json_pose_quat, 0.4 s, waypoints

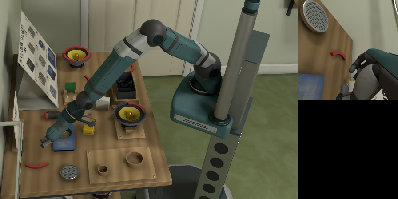R 533 482 53, 53 -8 -85, 14 99 0, 20, tips 17 22 106, 17 71 108, 7 44 74. Base. Camera -159 1464 1278, 23 -74 -64, -92 -37 10
{"arm": {"position": [0.533, 0.482, 0.053], "rotation": [0.277, 0.067, 0.958, -0.020], "gripper": 0.020, "thumb": [0.017, 0.022, 0.106], "index": [0.017, 0.071, 0.108], "middle": [0.007, 0.044, 0.074]}, "base": [0.000, 0.000, 0.000]}

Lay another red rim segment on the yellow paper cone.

{"arm": {"position": [0.545, 0.579, 0.030], "rotation": [0.259, 0.047, 0.965, -0.012], "thumb": [0.017, 0.022, 0.107], "index": [0.016, 0.071, 0.108]}}
